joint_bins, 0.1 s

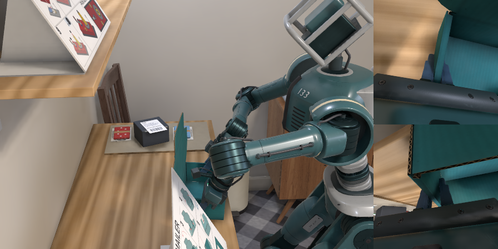R joints 53 37 -82 124 -156 92 -96, 420 -109 825, 55 -3 -84, 3 100 -2, 16. L joints 92 30 -127 121 -144 66 -69, 427 113 803, 52 -1 -85, -3 -100 -1, 9. Torso joints 369. Base. Camera 325 1320 1670, 10 -90 -42, -100 -10 -2

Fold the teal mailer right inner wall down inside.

129 128 128 129 129 129 128 21 128 128 128 128 128 128 128 10 128 128 128 128
